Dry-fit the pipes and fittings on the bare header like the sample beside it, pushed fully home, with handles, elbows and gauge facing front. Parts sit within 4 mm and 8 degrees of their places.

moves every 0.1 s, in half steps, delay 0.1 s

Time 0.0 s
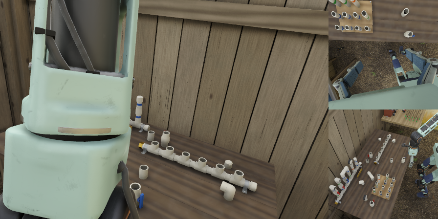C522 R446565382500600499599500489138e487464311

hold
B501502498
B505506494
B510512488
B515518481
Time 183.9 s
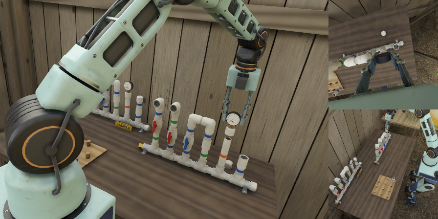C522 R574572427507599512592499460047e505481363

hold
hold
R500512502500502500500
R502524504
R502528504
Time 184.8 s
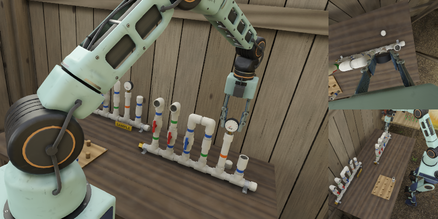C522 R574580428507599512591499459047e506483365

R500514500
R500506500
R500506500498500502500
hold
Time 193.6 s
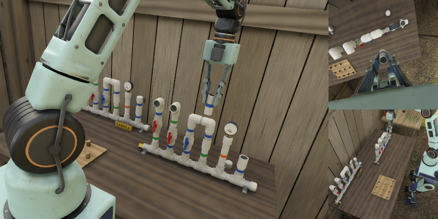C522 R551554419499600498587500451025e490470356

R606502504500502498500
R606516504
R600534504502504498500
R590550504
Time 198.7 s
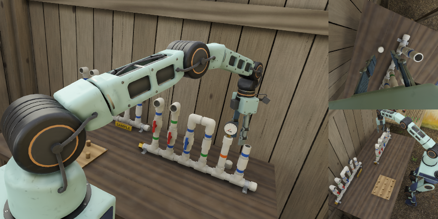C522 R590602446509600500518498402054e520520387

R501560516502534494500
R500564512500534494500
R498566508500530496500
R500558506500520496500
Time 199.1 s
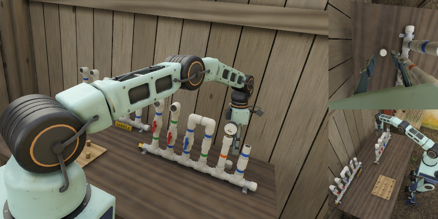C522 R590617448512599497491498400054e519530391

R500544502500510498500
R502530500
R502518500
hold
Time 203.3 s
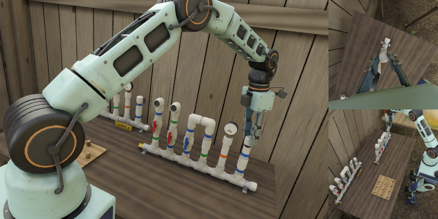C522 R591588421513599501523498403032e512493372

R500528500
R500526502
R500522500
R500514500
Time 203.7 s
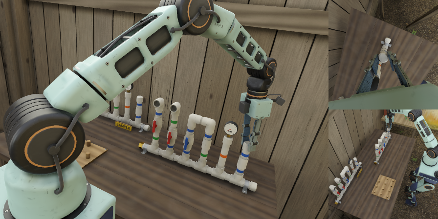C522 R591594421513599502523499403032e514494373

R500506500
hold
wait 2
R500504500500500500515
R500502500
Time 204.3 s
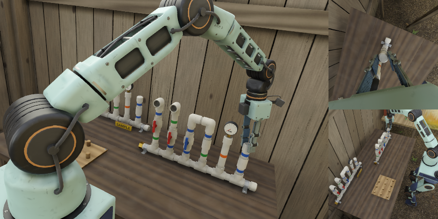C522 R591595421513599502523499403032e514495373

R500498500
R500494500
R500490500
R500476500
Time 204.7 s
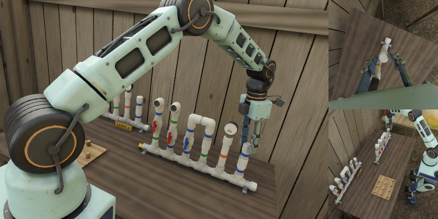C522 R591594421513599502523499403047e514494373

R498456500500498502500
R496432496498492502500
R492414492498486502500
R479410485498478504500
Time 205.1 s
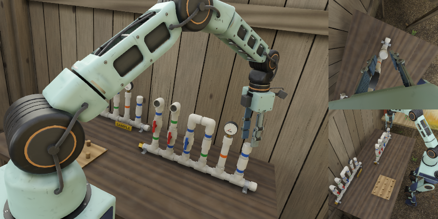C522 R591585420512599502526499403047e512492371

R465416475498470506528
R450434464496466508500e474452453
R438454454496466508540e466450449
R430476449496468506540
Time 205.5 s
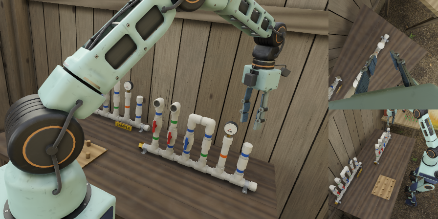C522 R583567415508600503546499411054e507482363

R422492445494468506534
R424508443494468506500
R430524447494466506500
R440546456494468506500
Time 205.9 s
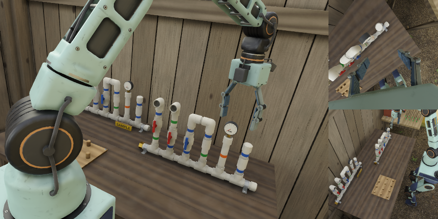C522 R567565403503600501566499425100e496471353

R453562466494474506500
R473560481496484504500
R490546492498492502500
R498524498
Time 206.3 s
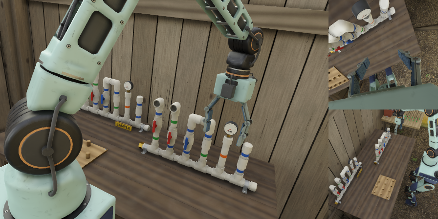C522 R557576396500600499580499440100e492469349

hold
R500500500
hold
hold
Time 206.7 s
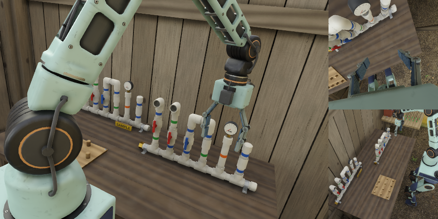C522 R556579395500600498580499440100e493469350

hold
hold
hold
hold
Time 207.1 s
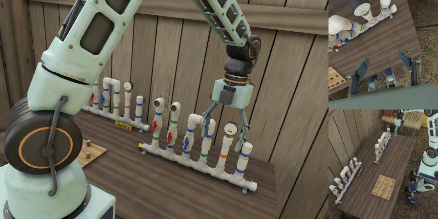C522 R556579395500600498580499440100e493469350

hold
hold
hold
hold
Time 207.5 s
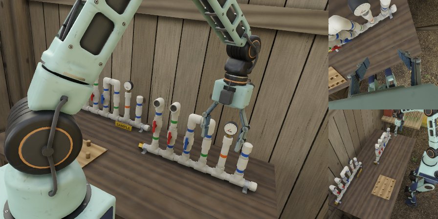C522 R556579395500600498580499440100e493469350

done
